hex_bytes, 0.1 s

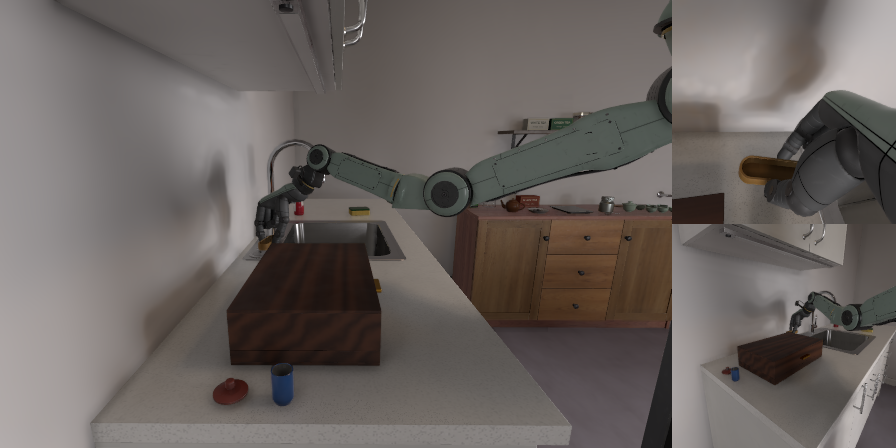R -186 260 926, -16 95 -26, -85 0 52, 14, tips 20 33 149, 21 78 150, 8 54 76, -13 51 68. Base. Camera 354, 0 23 97, 100 0 0

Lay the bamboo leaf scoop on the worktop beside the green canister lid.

77374F7E48097FC7CFFED800800800800800800800800800800800800800800800
